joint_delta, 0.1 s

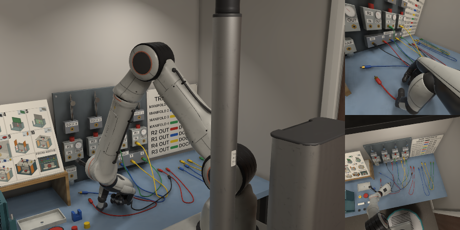R joints -21 34 121 110 -45 8, 619 63 8, 36 11 -93, 28 -96 0, 10, tips 24 44 155, 25 89 156, 9 62 105, -14 57 94, -31 56 85. Torso joints 579. Base. Camera -507 652 689, 75 -61 -25, -63 -77 -1

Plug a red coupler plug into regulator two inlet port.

R500480508506498486501t500501500i500500500m500500500r500500500l500500500 B500500500
